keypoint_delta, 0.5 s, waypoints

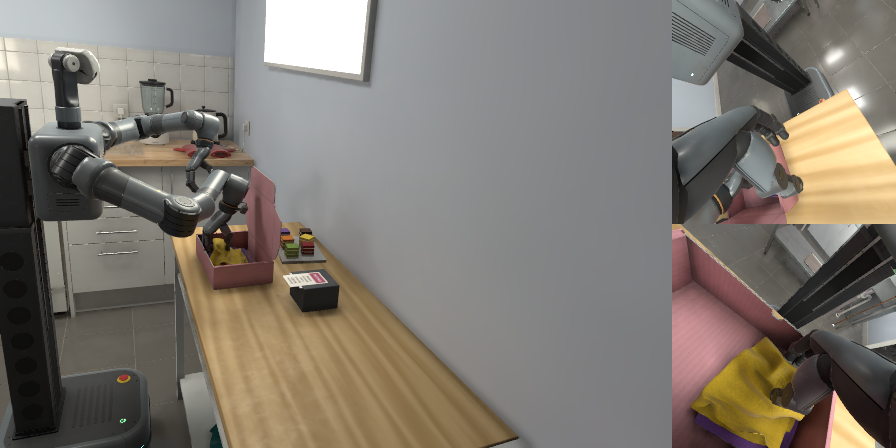R -337 633 1515, 21 96 19, -90 26 -34, 26, tips 17 25 123, 25 68 124, 6 68 124, -15 69 121. L -444 471 1722, 43 90 5, 68 -36 64, 59, tips 17 -9 124, 27 -84 125, 6 -85 124, -16 -85 121. Base. Camera 1478, 3 32 95, 100 -9 0

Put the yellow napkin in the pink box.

R507484502485508495475501491t500500500i500501500m500501500r500501500 L500500500503498503497502497t500500500i500500500m500499500r500500500 B500500500
